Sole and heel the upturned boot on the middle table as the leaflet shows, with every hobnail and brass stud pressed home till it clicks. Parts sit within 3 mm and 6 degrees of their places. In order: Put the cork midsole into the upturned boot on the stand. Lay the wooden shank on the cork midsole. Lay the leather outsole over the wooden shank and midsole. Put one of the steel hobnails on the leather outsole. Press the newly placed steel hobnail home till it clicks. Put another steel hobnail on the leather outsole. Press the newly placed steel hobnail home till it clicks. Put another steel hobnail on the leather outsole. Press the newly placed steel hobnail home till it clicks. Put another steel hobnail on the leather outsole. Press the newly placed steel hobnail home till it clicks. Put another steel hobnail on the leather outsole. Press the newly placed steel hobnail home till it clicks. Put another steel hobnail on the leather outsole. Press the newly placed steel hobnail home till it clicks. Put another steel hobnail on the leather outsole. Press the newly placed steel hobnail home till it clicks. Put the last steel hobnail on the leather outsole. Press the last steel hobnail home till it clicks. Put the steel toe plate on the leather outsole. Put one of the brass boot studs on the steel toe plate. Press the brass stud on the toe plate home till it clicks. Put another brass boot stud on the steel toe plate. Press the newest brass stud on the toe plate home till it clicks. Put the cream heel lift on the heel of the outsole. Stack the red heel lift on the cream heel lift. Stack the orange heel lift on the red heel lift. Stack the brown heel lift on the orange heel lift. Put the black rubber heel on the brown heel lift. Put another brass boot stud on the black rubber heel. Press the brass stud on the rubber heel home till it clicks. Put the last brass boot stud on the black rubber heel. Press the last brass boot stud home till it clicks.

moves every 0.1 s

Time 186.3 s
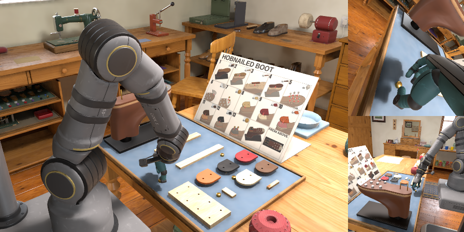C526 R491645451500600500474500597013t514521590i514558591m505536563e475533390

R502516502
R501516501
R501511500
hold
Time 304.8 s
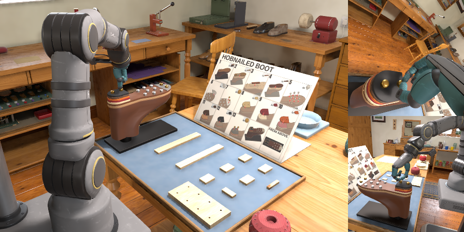C526 R457596509500600500500500600000t515531590i516544592m506536562e454531406

Rt500504500
R501500500t500505500
R501502500t500501499i501498499
R501505500t500502498i501497498m500500498
R501507500t500502498m500500497
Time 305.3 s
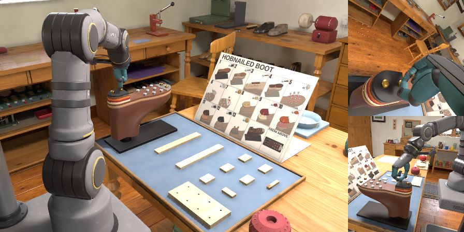C526 R457596509500600500500500600000t515533591i516543592m506537562e454531407

R501509499
R501510499t500504498i500496498m500500497
R501512499m500500497
hold
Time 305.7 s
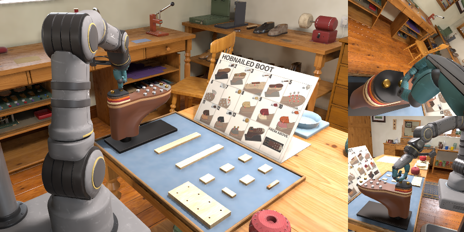C526 R457597509500600501500499600000t514534589i516542590m506537558e454531407

Rm500500497
hold
hold
R502500500m500501499
R501489498499500500500t501503500
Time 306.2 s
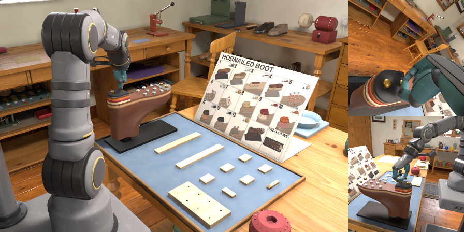C526 R457597509500600501500499600000t514533589i516542590m506537555e454531407

R501477491500500500500t500497502i499504502m500500501
R500465481t499487502i498517502m500498503
R499458467t498479501i497525501m500498505
R498456456t498481500m499500506
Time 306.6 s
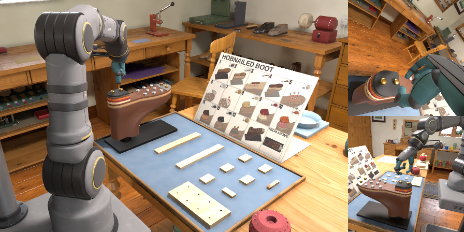C526 R457587504500600501500499600016t513519592i514560592m506535558e453530401

R498456449i499512499
R498458447t500495499m500501503
R499464454
R499472463m500500501
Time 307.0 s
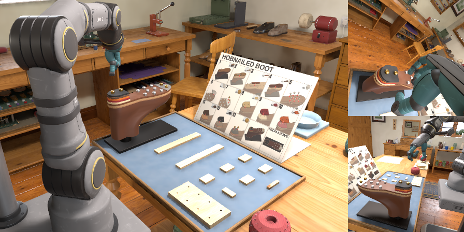C526 R456575489500600502500498600028t513511591i513568591m505536562e450529385

R500483477t500499500
hold
hold
hold
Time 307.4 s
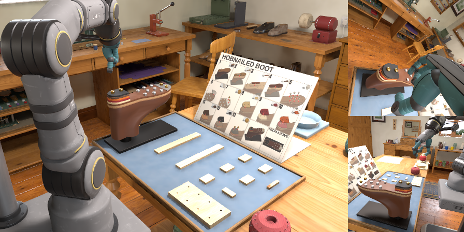C526 R456572484500600501500499600029t513511591i513568591m505536562e449530380

hold
R501499500
hold
hold
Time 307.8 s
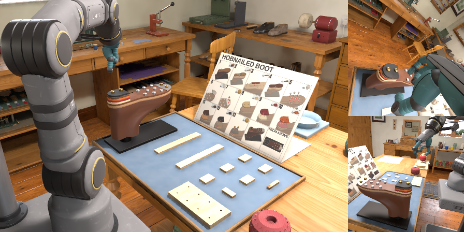C526 R456572484500600501500499600029t513511591i513568591m505536562e449530380

hold
hold
hold
hold
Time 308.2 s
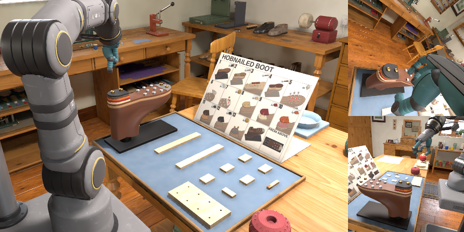C526 R456572484500600501500499600029t513511591i513568591m505536562e449530380

done
